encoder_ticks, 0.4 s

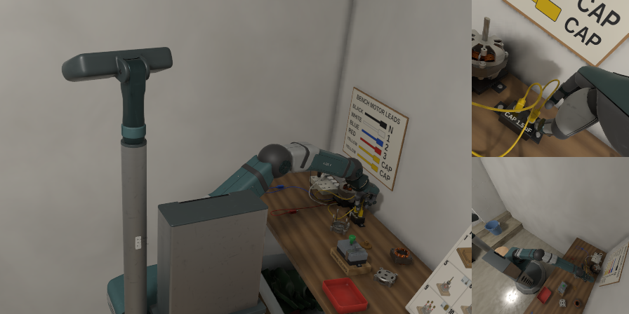R joints 81 50 63 26 18, 209 -747 72, 20 -8 -98, -8 -99 6, 11, tips 15 28 125, 15 66 126, 6 43 72. Torso joints 510. Base. Camera -994 433 943, 81 -43 -40, -44 -89 7
2964,2613,2760,2340,2249,11,15,28,125,15,66,126,6,43,72,510,0,0,2048

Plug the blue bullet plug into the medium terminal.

2925,2489,2903,2286,2082,14,15,26,124,15,67,126,6,43,73,510,0,0,2048
